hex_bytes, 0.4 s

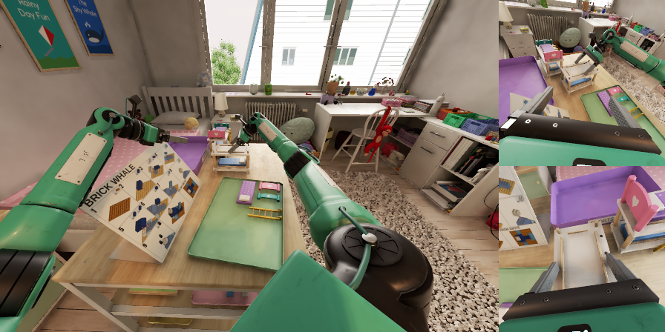R -98 428 842, -71 71 3, 4 0 100, 94. L -286 261 599, 55 47 69, 79 -1 -62, 110. Base. Head -45 34. Camera 580, 0 55 83, 100 0 0

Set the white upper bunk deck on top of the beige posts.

8197F77D380080080023E8028037FA800800800000800800800800800
